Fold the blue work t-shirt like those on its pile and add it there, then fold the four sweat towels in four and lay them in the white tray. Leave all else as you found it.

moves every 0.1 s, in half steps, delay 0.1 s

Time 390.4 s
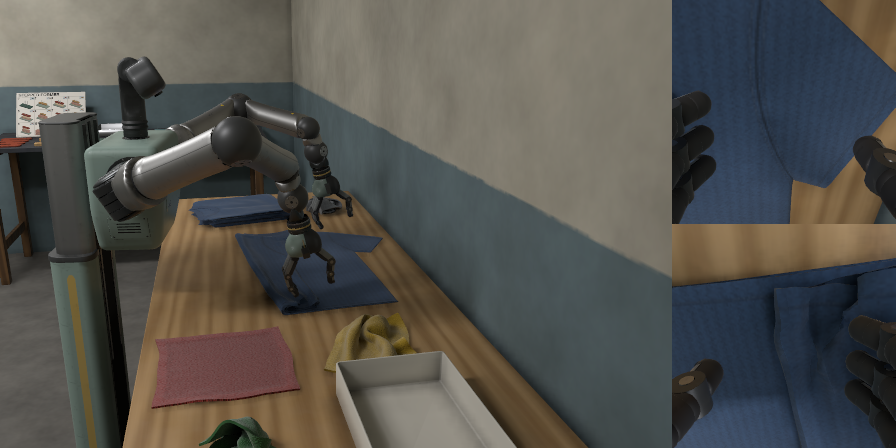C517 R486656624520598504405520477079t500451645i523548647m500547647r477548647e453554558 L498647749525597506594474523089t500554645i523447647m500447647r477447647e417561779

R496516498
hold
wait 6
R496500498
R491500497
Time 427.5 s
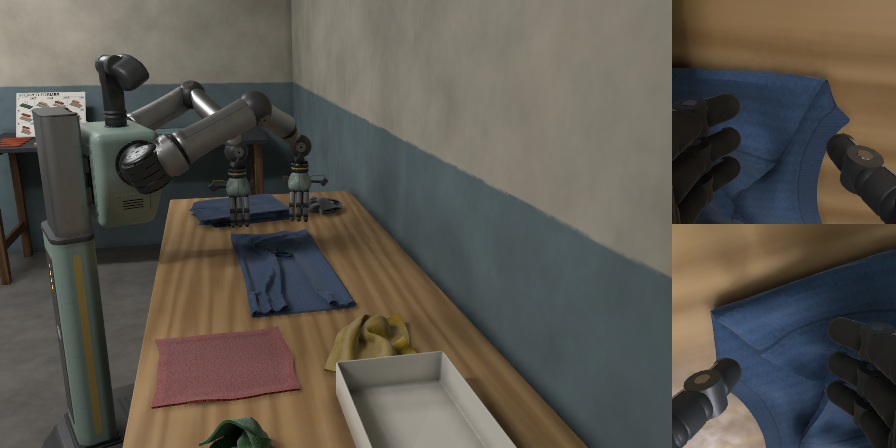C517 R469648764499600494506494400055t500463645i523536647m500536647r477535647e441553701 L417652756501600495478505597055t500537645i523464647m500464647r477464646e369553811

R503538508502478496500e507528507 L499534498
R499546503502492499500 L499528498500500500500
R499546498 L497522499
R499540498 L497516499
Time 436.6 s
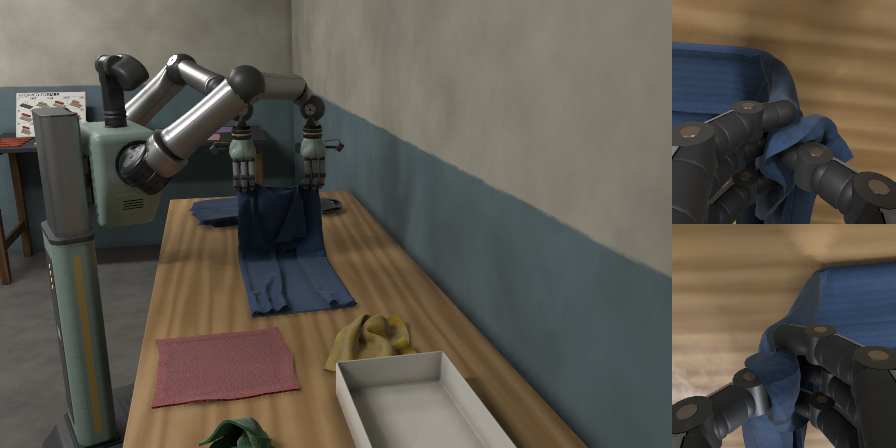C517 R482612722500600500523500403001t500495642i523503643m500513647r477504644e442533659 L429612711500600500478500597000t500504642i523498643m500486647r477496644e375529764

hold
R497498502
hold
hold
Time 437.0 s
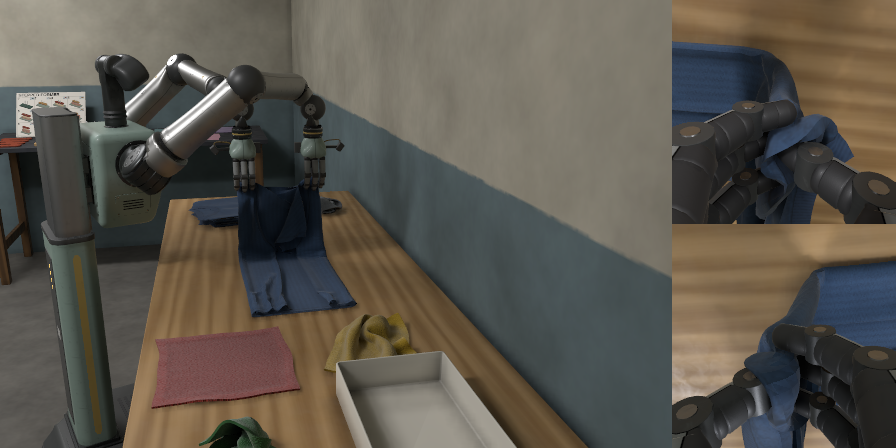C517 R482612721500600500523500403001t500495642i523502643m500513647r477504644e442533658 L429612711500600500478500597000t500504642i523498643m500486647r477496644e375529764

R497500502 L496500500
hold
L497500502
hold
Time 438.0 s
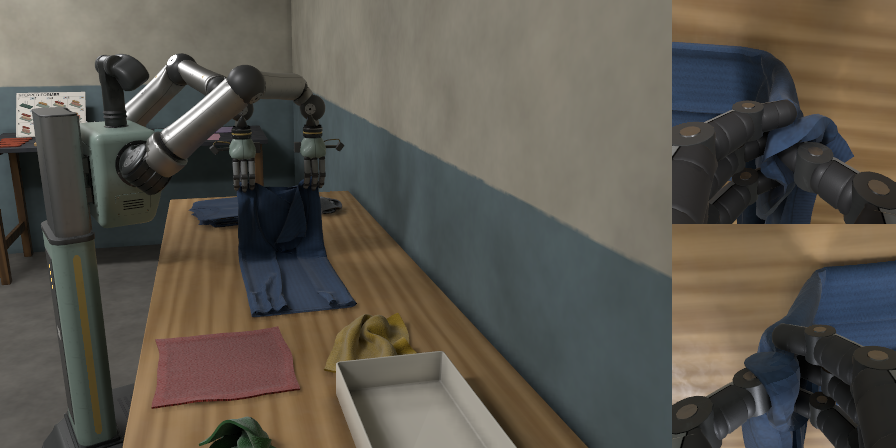C517 R482611721500600500523500403001t500495642i523502643m500513647r477504644e442533659 L429612711500600500478500597000t500504642i523498643m500486647r477496644e375529764

B487464501
L500500488503500501500 B484454501
R500500493i500499500 B482448500
B482448501
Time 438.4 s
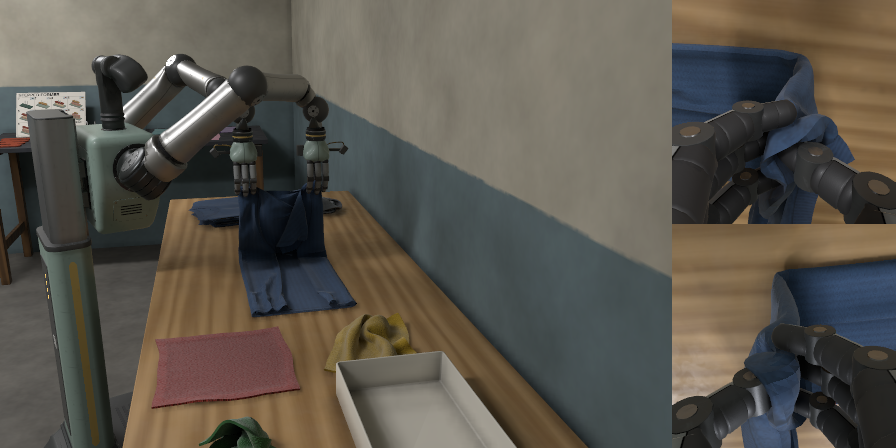C517 R486611705500600500523500403001t500495642i523502643m500513647r477504644e445533645 L433612694499600500478500597000t500504642i523498643m500486647r477496644e378529750

B484455501
B488467500
B492480500
hold
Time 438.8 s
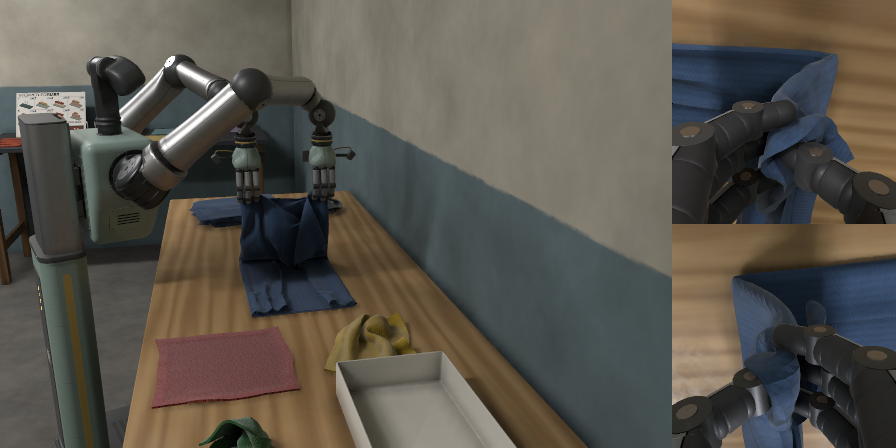C517 R490612685500600500523500403001t500495642i523503644m500513647r477504644e450533624 L437612675499600501477499597000t500504642i523498643m500486647r477496644e383528729

hold
hold
hold
hold
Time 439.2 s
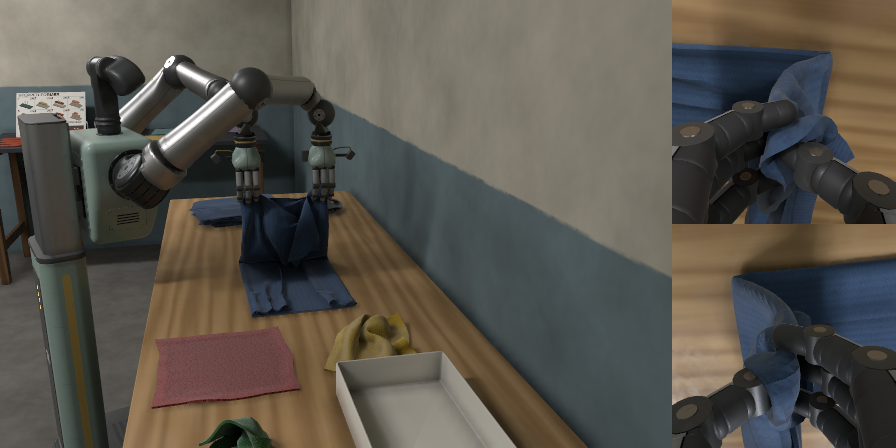C517 R490612687500600500523500403001t500495642i523502644m500513647r477504644e451533623 L437612676499600500477500597000t500504642i523498643m500486647r477496644e383528728

hold
hold
hold
hold
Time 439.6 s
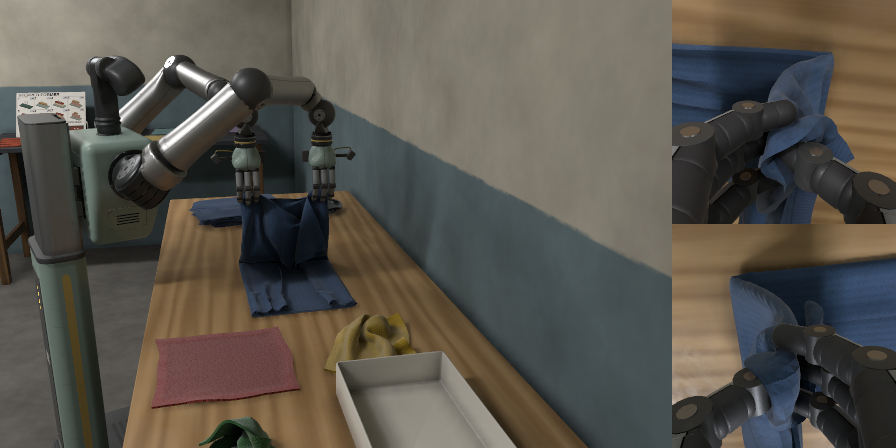C517 R490611686500600500523500403001t500495642i523502644m500513647r477504644e451533623 L437612675499600500477500597000t500504642i523498643m500486647r477496644e383529727

hold
R497500502 L497500502 B500499500
R496500505 L496500505 B499498500
R495500508 L495500508 B499497500
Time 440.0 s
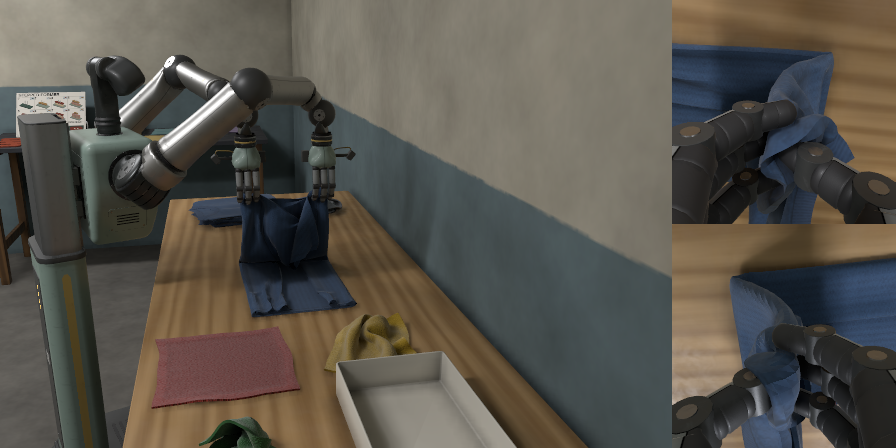C517 R490612686500600500523500403001t500495642i523502644m500513647r477504644e451533623 L437612675499600500477500597000t500504642i523498643m500486647r477496644e383528727

R495498508 L494500509 B498496500
R495498510 L495500510 B498495499
R494500513 L494500513 B498494499
R495500515 L493500514 B498493500
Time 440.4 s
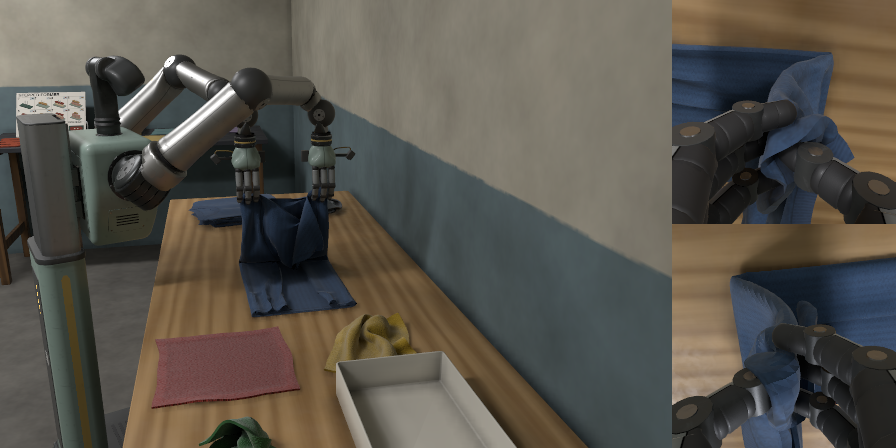C517 R490611686500600500523500403001t500495642i523502644m500513647r477504644e451533622 L437612675499600500477500597000t500504642i523498643m500486647r477496644e383528727

R495500518 L494500516 B497492500
R493500519 L493500519 B497491500
R491498520 L491500520 B496490500
R493498522 L493500522 B496490500
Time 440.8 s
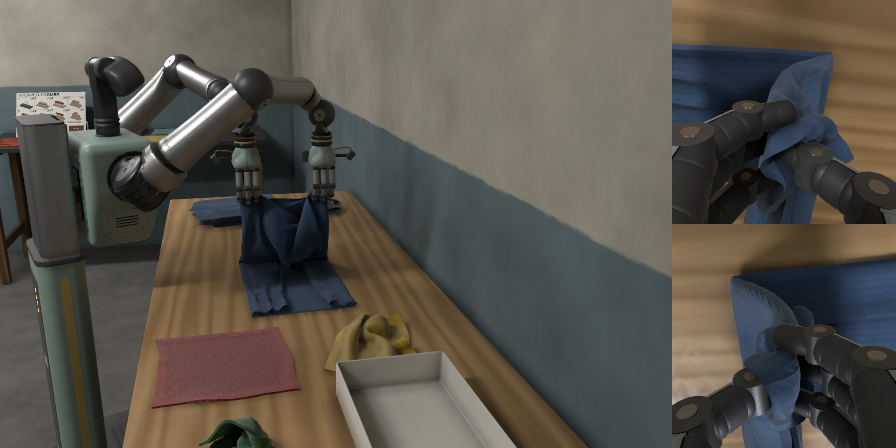C517 R490612686500600500523500403001t500495642i523502644m500513647r477504644e452533622 L437612675500600500477500597000t500504642i523498643m500486647r477496644e383528727

R492500524 L492500524 B496489499
R491500527 L491500527 B496488499
R493500526 L493500526 B496487500
R491500527 L490500525 B495487500
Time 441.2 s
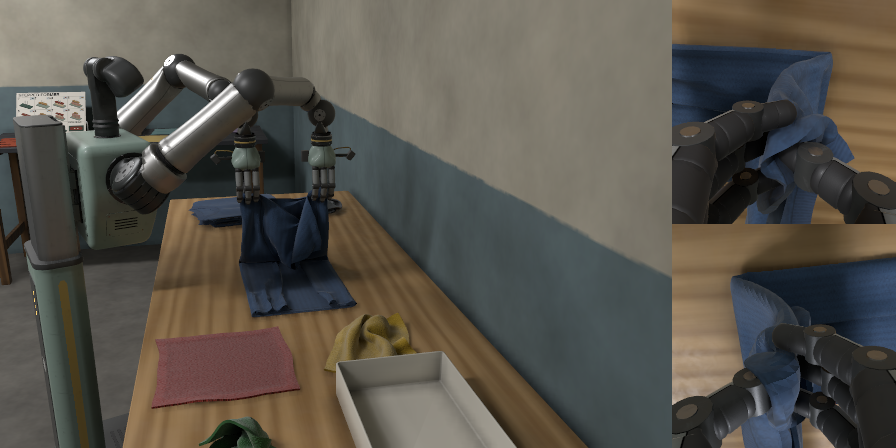C517 R490612686500600500523500403001t500495642i523502644m500513647r477504644e452533622 L437612675500600500478500597000t500504642i523498643m500486647r477496644e382528727

R491500530 L490500528 B495487499
R491498530 L489500531 B495486499
R492498532 L489500531 B495485499
R490502533 L492500532 B494485500
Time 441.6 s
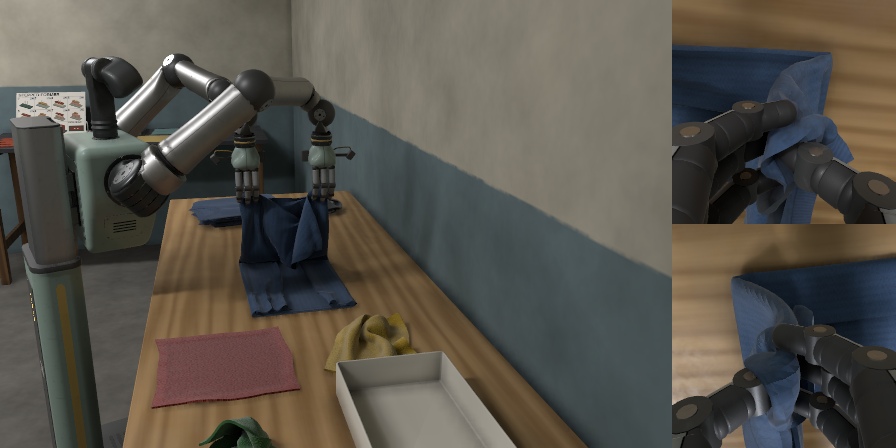C517 R490611686500600500523500403001t500495642i523502644m500513647r477504644e453534621 L437612676500600500478500597000t500504642i523498643m500486647r477496644e382528726

R490500533 L490500533501498502500 B494485500
R490498533t500510495 L488500534e484496523 B494485499
R490498533500498500500 L488500534e482496524 B494484499
R490500533 L490500533e483498525 B494484500
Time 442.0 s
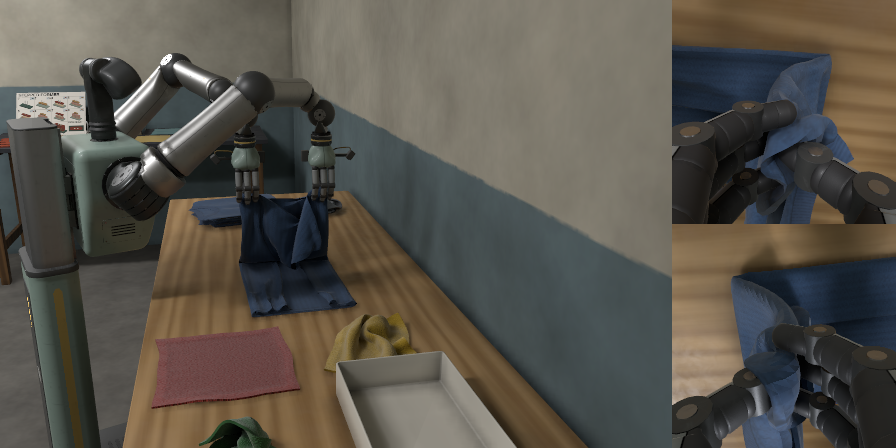C517 R490611686500600500523500403001t500495642i523502644m500513647r477504644e453535621 L437612676499600500477499597000t500504642i523498643m500486647r477496644e381527724

R491500534 L490500533e485498524 B495484500
R490500535 L490500533 B495484499
R490500535 L490500533 B494484499
R492500532 L490500533 B494484499
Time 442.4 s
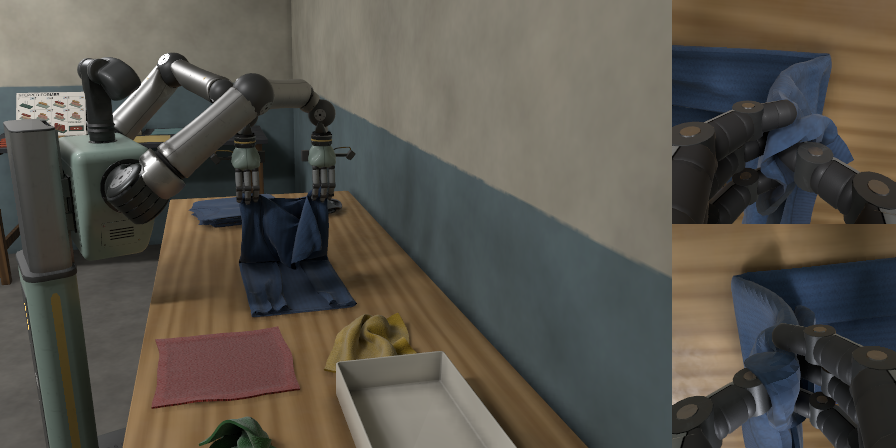C517 R490611687500600500523500403001t500495642i523502644m500513647r477504644e452536622 L437612676499600500477499597000t500504642i523498643m500486647r477496644e379527722

R490500533 L488500534 B494484499
R490500533 L490500533 B494484500
R492500532 L492500532 B494485500
R491500530 L491500530 B495485499
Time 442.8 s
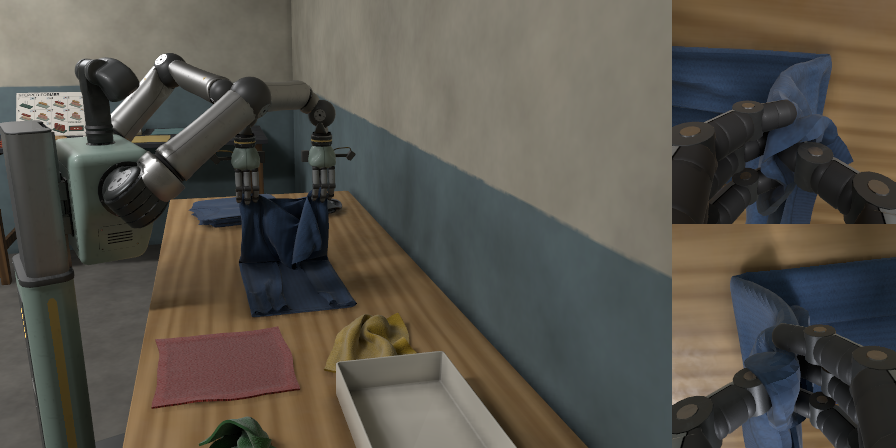C517 R490612686500600500523500403001t500495642i523503644m500513647r477504644e450538622 L437612676499600501477499597000t500504642i523498643m500486647r477496644e377527720

R492500529 L490500528 B495486499
R492500529 L491500527 B495487500
R490500528 L491500527 B495487500
R490498525 L490500525 B496487499
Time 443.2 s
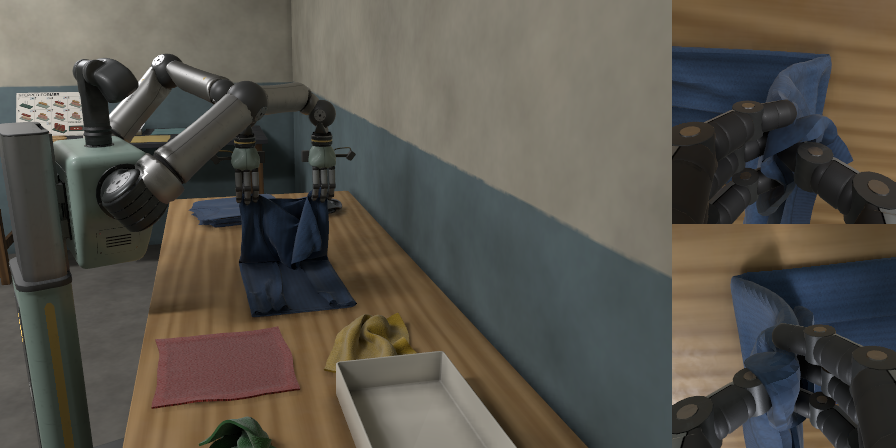C517 R490612687500600500523500403001t500495642i523502644m500513647r477504644e448540623 L437612676499600501477499597000t500504642i523498643m500486647r477496644e376527718

R494500523 L492500524500498500500 B496488499
R495500522 L494500523e484498513 B496489500
R494500523 L493500522e485496510 B496489500
R491500520 L493498519 B496490500
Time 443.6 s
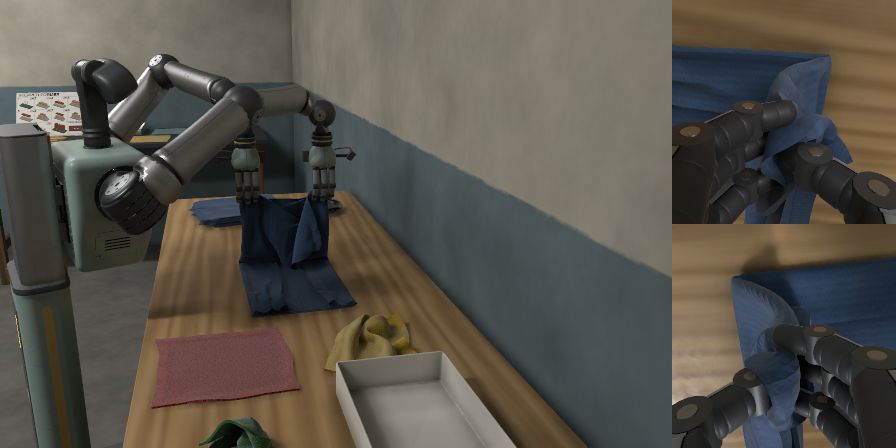C517 R490611687500600500523500403001t500495642i523503644m500513647r477504644e445543624 L437612676499600500477499597000t500504642i523498643m500486647r477496644e374528715

R494500516 L494500516 B496491500
R495500515 L495500515 B497492499
R495500515 L495500515 B498493499
R496500512 L496500512 B498494500
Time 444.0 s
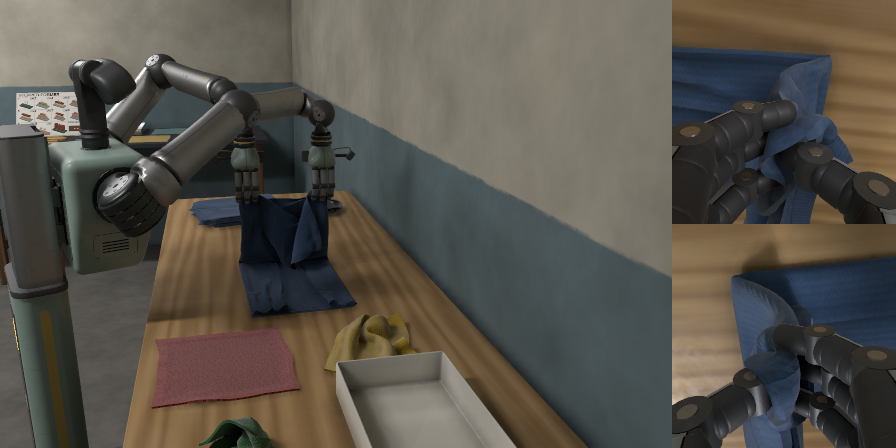C517 R490611686500600500523500403001t500495642i523503644m500513647r477504644e442545625 L437612675499600500477499597000t500504642i523498643m500486647r477496644e373527713

R495500510 L495500510 B498495500
R494500506 L494500506 B498496500
R495500503 L495500503 B499497500
R497500502 L497500502 B499498500
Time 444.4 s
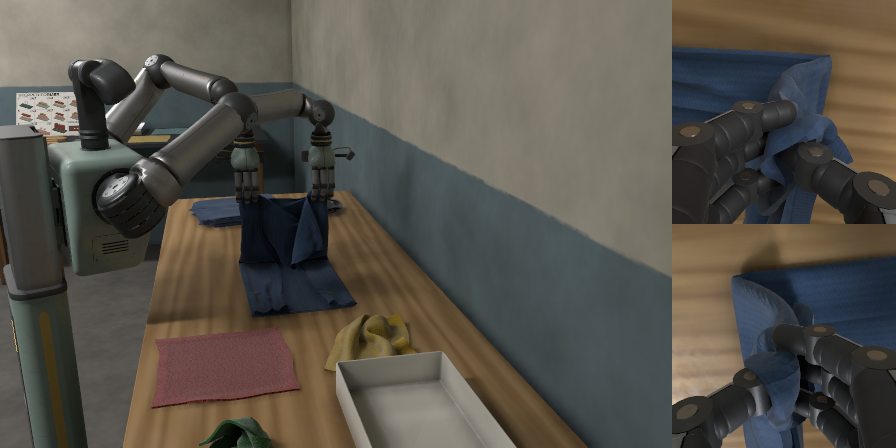C517 R489611686500600500523500403001t500495642i523503644m500513647r477504644e441547625 L437612676499600500477499597000t500504642i523498643m500486647r477496644e372528712

R498500501 L499500503
hold
hold
hold
hold
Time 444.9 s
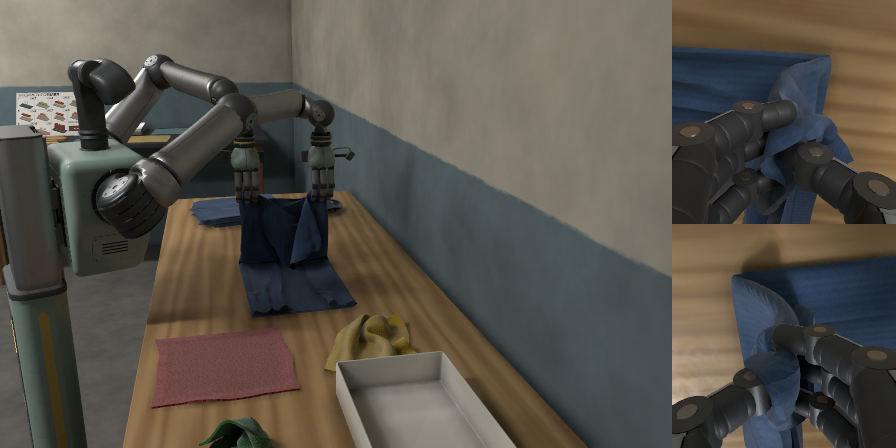C517 R489612686500600500523500403001t500495642i523503644m500513647r477504644e441547625 L437612676499600501477499597000t500504642i523498643m500486647r477496644e372528712

hold
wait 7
R500502493 L500502493
R502506484e517488479 L502504484e504492488
R505508475503500501500e528478463 L504508476e505486478
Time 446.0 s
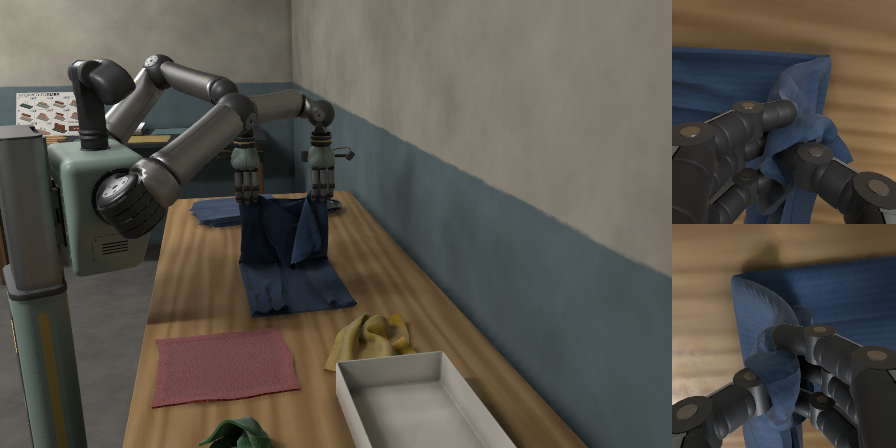C517 R489612686500600500523500403001t500495642i523503644m500513647r477504644e441547624 L437612675499600500477499597000t500504642i523498643m500486647r477496644e372528711

R508510468e534480454 L504510469e510492479
R512514464504500500500 L504514462e519502485
R513516461506502501500 L506518458498502501500e526508485
R512518456 L508520457e528510484
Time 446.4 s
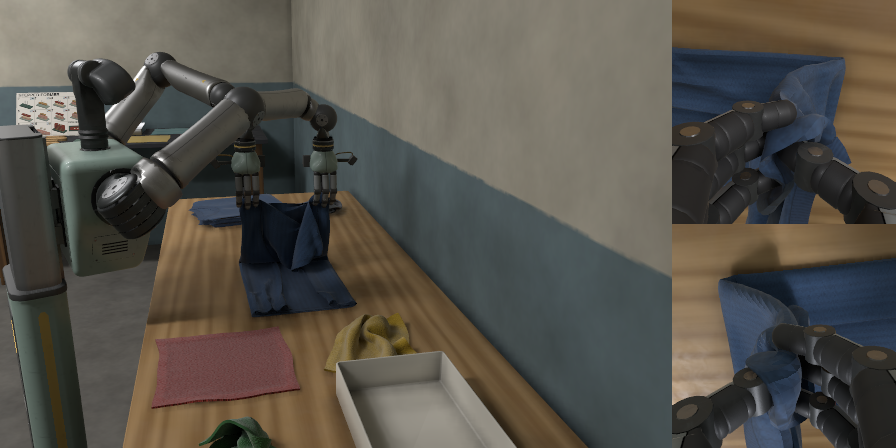C517 R491614680500600502523502403001t500495642i523503644m500513647r477504644e448543614 L438614669499600501477499597000t500504642i523498643m500486647r477496644e375526707

R511520457504500502500 L508522457e530510483
R509520459506500501500 L506522458e530510483
R509522459504500500500 L507522460e530512483
R510522460504500500500 L507524460498500501500e529512482
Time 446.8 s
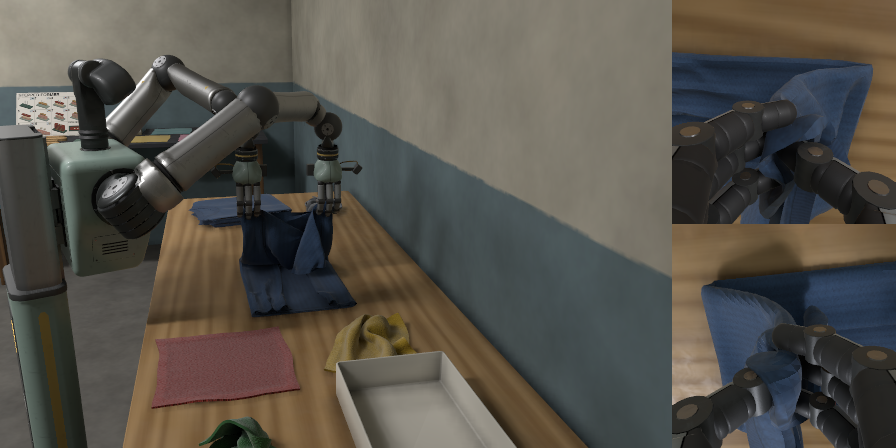C517 R494619671498600505522506403001t500495642i523502644m500513647r477504644e458541601 L440619660498600500478500598000t500504642i523498643m500486647r477496644e381528703

R509524463 L507526462
R508526461503502501500 L508528464
R508528461504500502500e530520454 L508528464500500500500
R508528464504500502500e528522455 L507528462499500503500e536524482
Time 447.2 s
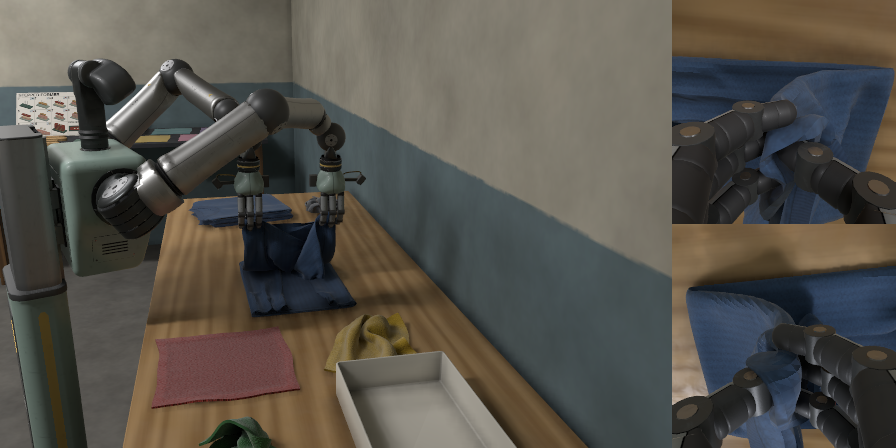C517 R497624663499600508522508403001t500495642i523502644m500513647r477504644e464542590 L442625652498600500478500598000t500504642i523498643m500486647r477496644e387531699

R508530464503500501500 L507530462e537528483
R508530464503500501500 L509532466
R505532463503500501500 L506532465
R505532463503500501500 L506532465500500500500
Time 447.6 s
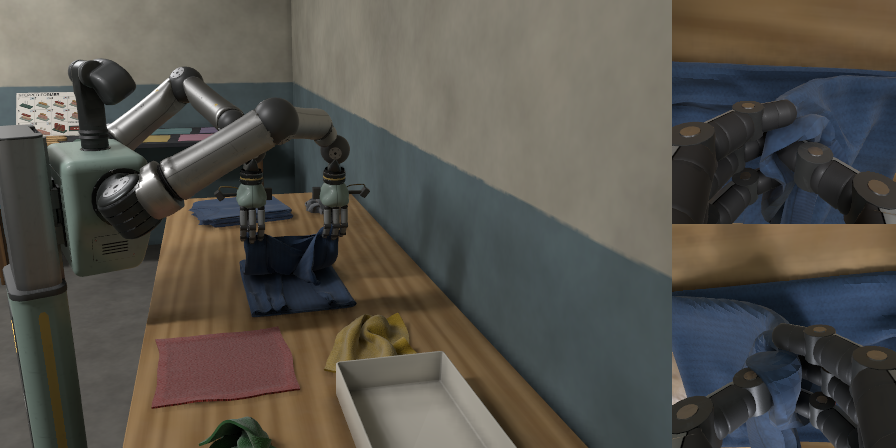C517 R499631655497599511522511403001t500495642i523502644m500513647r477504644e470546580 L444631644496600499478500598000t500504642i523498643m500486647r477496644e395536695

R506532465503500501500 L507532467
R507532467503500501500 L507532467499500503500
R506532465503500501500 L507532467
R506530465 L506532465
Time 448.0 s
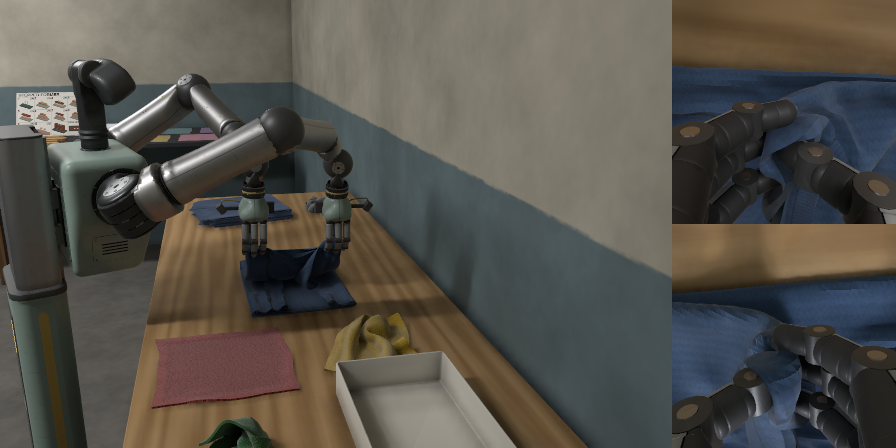C517 R501638648497599513522513403001t500495642i523502644m500513647r477504644e473550571 L446638637495600499478500598000t500504642i523498643m500486647r477496644e401541689

R506530465502500499500 L506532465
R506532465503500501500 L505532468
R506532465 L505532468498500501500
R507532467503500501500 L507532467
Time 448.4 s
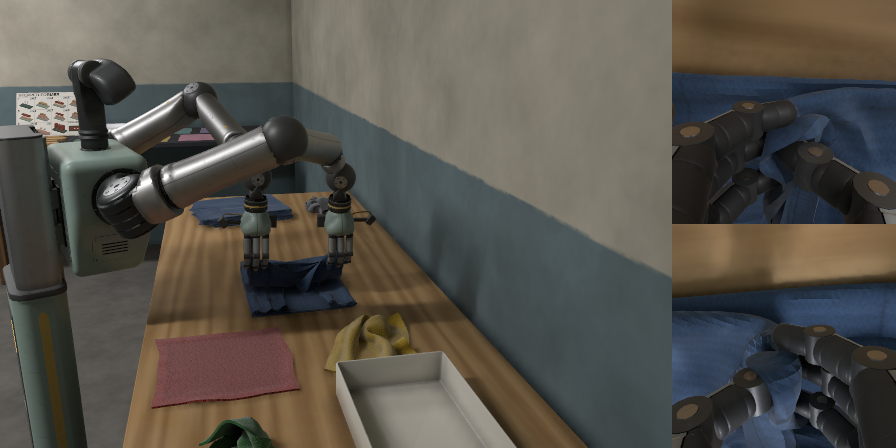C517 R502645640496599515522515404000t500495642i523502644m500513647r477504644e476554564 L448645629495600499478500598000t500504642i523498643m500486647r477496644e406546683

R505532468 L505532468e517518467
R503528472502502499500 L503528472500500500500
R504522476 L502524477
R504516483502500499500 L502518484
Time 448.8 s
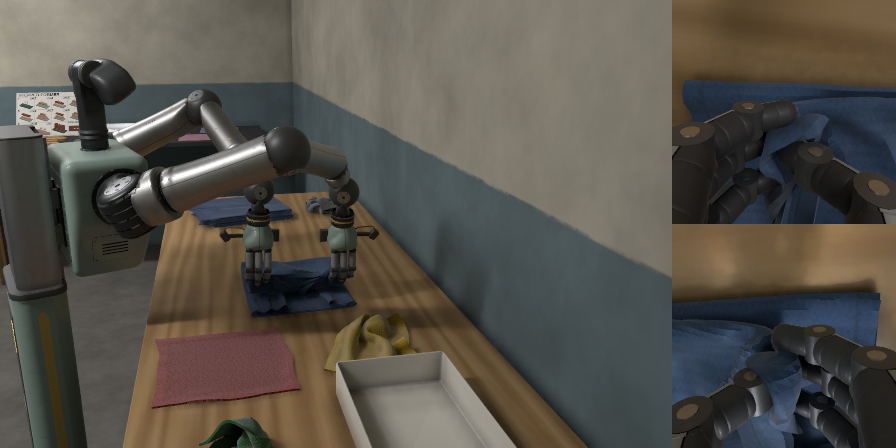C517 R504652633496599516522517404000t500495642i523502644m500513647r477504644e477558557 L450652622493600499478500598000t500504642i523498643m500486647r477496644e410550677

R501512490 L502512489500500500500
R498506494
L496502498
R498498501500500500500
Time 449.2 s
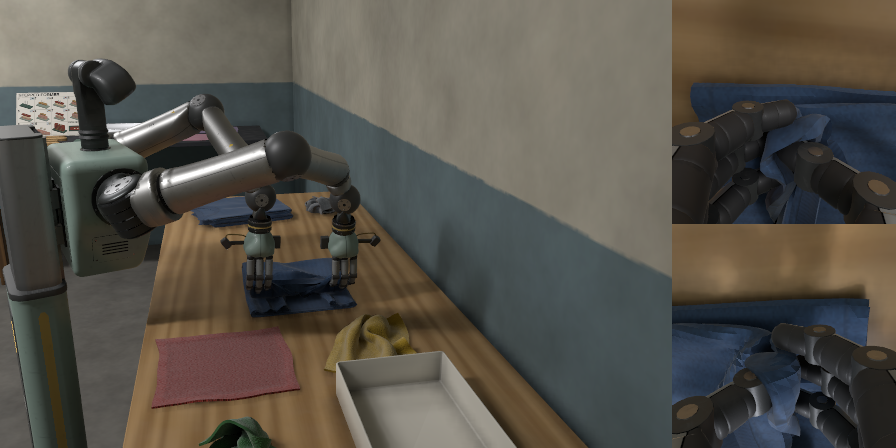C517 R505655630496598517522517404000t500495642i523502644m500513647r477504644e477559554 L451655619493600499478500598000t500504642i523498643m500486647r477496644e412552674

hold
hold
R498508504 L498508504
R495516508 L495516508
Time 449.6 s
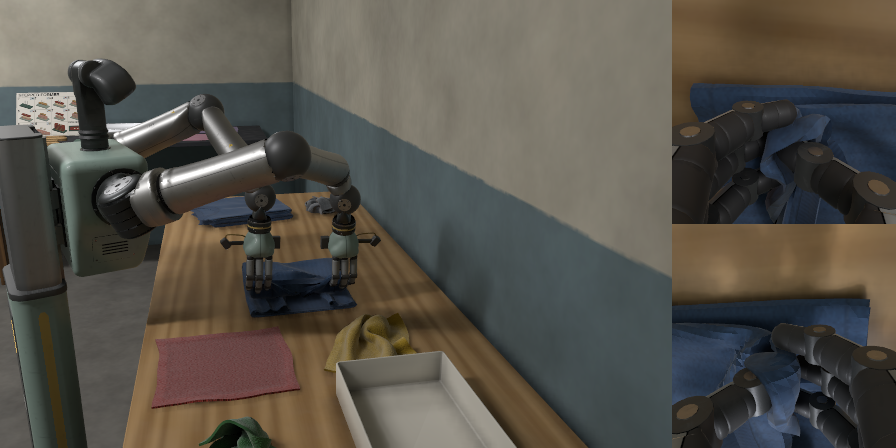C517 R505655631496598517522517404000t500495642i523502644m500513647r477504644e477559554 L450655619493600499478500598000t500504642i523498643m500486647r477496644e412552674

R495518510 L495518510
R495516510 L495516510
R497512509t500505497i500501500m500490496r500500499 L495512510t500495497i500498501m500510497r500499500
R497508507t500498501i500505502m500494498r500504501 L497510509t500502501i500494503m500506499r500496502
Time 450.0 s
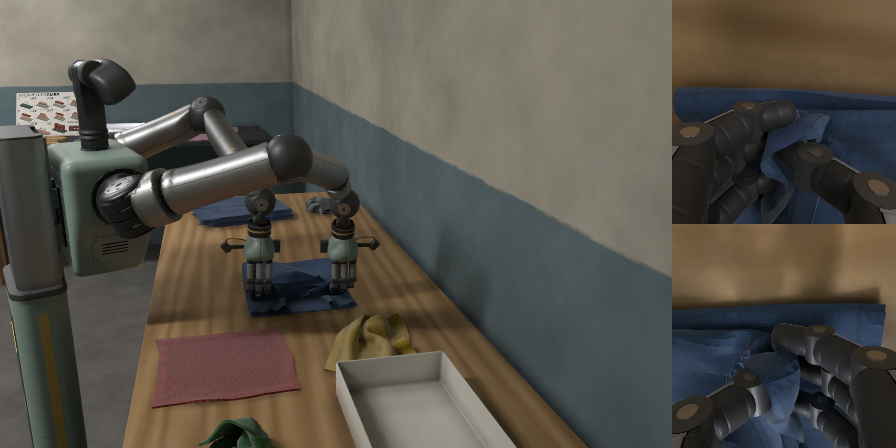C517 R504659632496598517522517404000t500495642i523502644m500513647r477504644e478561556 L450659621493600499478500598000t500504642i523498643m500486647r477496644e412554676

Rt500489503i500512503m500501499r500510502 Lt500511502i500488503m500500499r500490502
Rt500487503i500513503m500503499r500511502 Lt500514502i500488502m500497499r500489502
Rt500487502r500510501 Lt500514502r500489501
Rt500489502r500504501 Lt500511502r500495501
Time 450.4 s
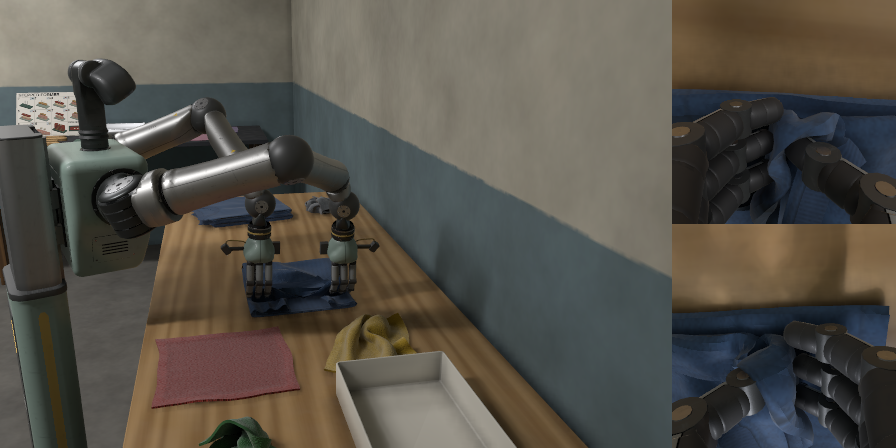C517 R504660633496598517522517404008t500488644i523512646m500514647r477512646e478562557 L450660622493600499478500598007t500511644i523488646m500486646r477488646e412555677

Rt500492501i500501500 Lt500508501m500499500r500499500
Rt500493501i500502500m500502500r500501500 Lt500508500i500497500m500498500r500499500
Rt500493500i500503500m500503500r500502500 Lt500507500m500497500r500498500
R498498501t500495500 L497498499t500506500i500497500m500497500r500497500
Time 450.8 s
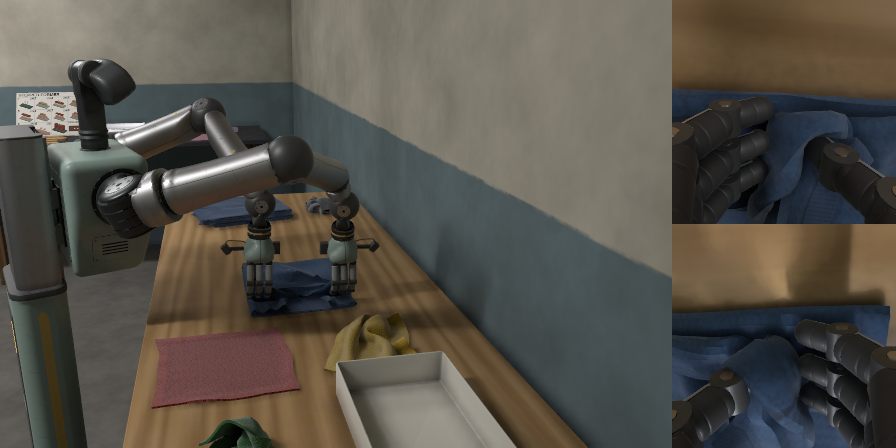C517 R504660633496598517522517404021t500478645i523516647m500516646r477517647e478562557 L450660622493600499478500598021t500522645i523484646m500483646r477483646e412555677

R498496501t500494500i500505500m500505500r500505500 L497496499t500506500i500496500m500496500r500496500
R497494502t500497500i500503500m500503500r500503500 L498494501t500503500i500495500m500496500r500496500
R497492502497500499500t500494499i500506500m500506500r500506500 L498494501t500501500i500494500m500494500r500495500
R498492501494500499500t500497499i500503500m500503500r500503500 L498492501501500497500t500499500r500496500
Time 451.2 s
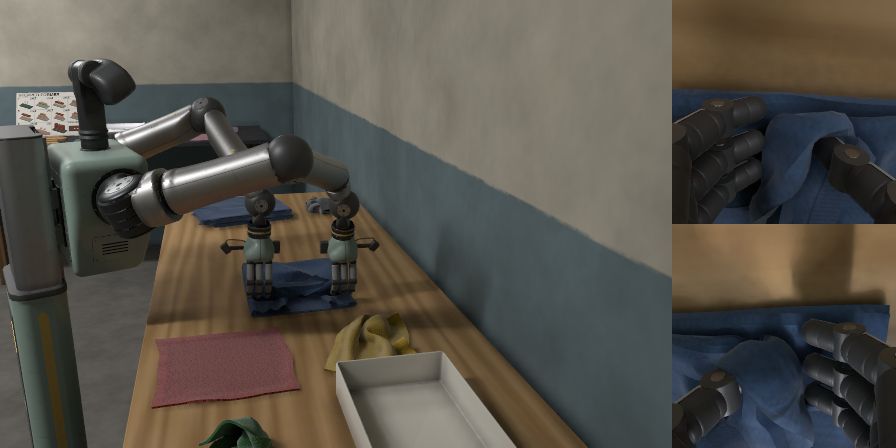C517 R504659633496598517522517404031t500472645i523521647m500521647r477521647e478562557 L450659622493600499478500598031t500528645i523479646m500479646r477479647e412555677

R497488499494500499500i500506500m500505500r500506500 L496488500t500501500i500495500m500494500r500494500
R497484499493500497500t500501500i500503500r500504500 L496482500501500497500i500497500m500497500r500497500
R498476501492500498500t500498500i500506499m500506500r500506499 L497476499501500497500t500504500i500495500m500495500r500494500
R498466501493500500500t500499500i500503499m500503500r500503499 L497468499501500497500t500501500i500498500m500498500r500498500
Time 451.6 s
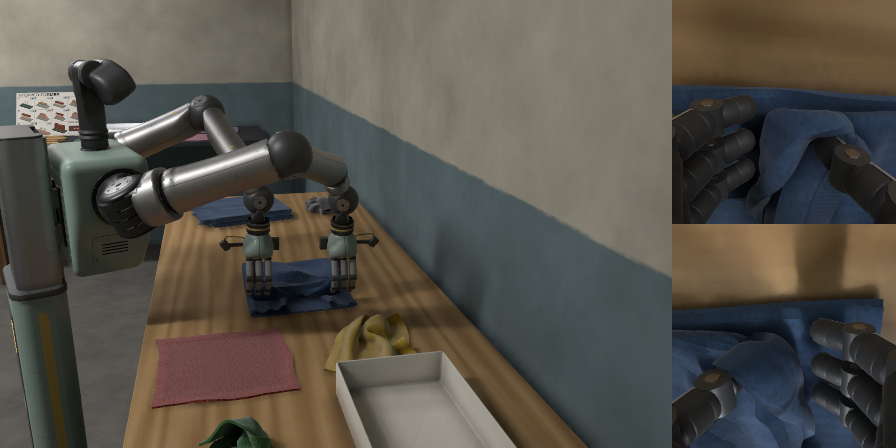C517 R504656633497599513522513403038t500470645i523526647m500526647r477526647e478559560 L450656622495600499478500597038t500529645i523474646m500473646r477474647e411553677

R498456504494500499500t500496500i500505500m500505500r500505500 L497458502501500497500t500504500i500496500m500496500r500495500
R497448507493500497500t500498500i500502500m500502500r500502500 L498446504t500502500i500498500m500499500r500499500
R495442515493500497500t500496500i500505500m500505500r500505500 L494444513501500497500t500505500i500495500m500496500r500496500e475462514
R492444524493500500500t500498500i500502500m500502500r500502500 L492444524t500502500i500499500m500499500r500499500e471460521
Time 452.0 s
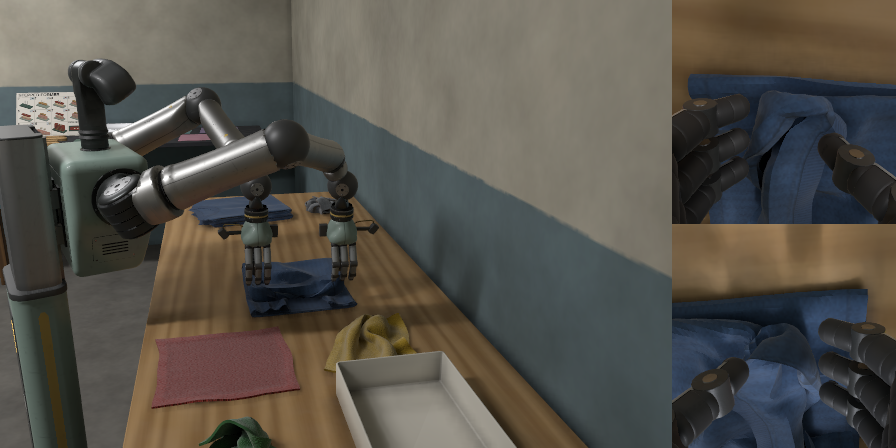C517 R504647634498600508522508403045t500468645i523530647m500530647r477531646e476554563 L450647623497600500478500597044t500532645i523470646m500470646r477470647e408547678

R489452538493500500500t500495500i500505500m500505500r500505500 L489452538501500497500t500504500i500496500m500495500r500496500e470466534
R488464551493500497500t500498500i500501500m500502500r500501500 L487464549t500502500i500499500m500498500r500498500e471474543
R486476552493500497500t500495500i500504500m500505500r500504500 L485478550499500498500t500505500i500495500m500495500r500495500
R487486546494500499500t500493500i500507500m500507500r500507500 L488486544501500497500t500507500i500493500m500493500r500493500
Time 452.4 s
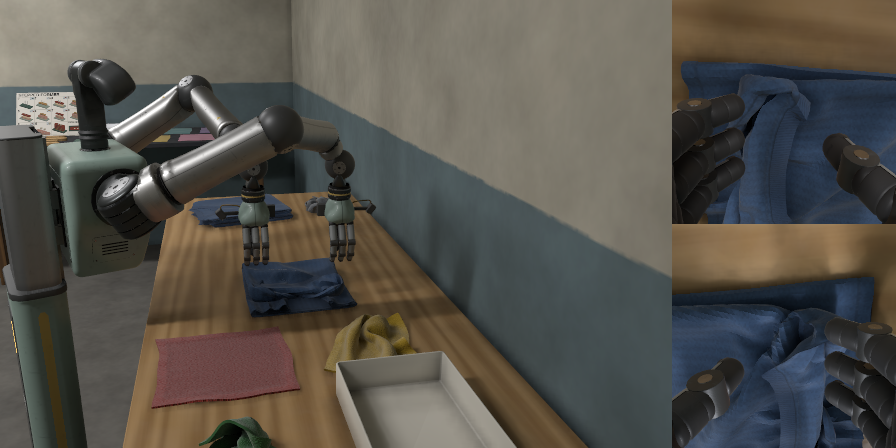C517 R502637642499600503522503402052t500464645i523534647m500534647r477534646e472548573 L448637631499600500478500598050t500535645i523467646m500466646r477467647e402540685

R491494527496500500500t500492500i500508500m500507500r500507500 L492494524t500508500i500492500m500492500r500492500
L497498507
Rr500503500
Ri500501500
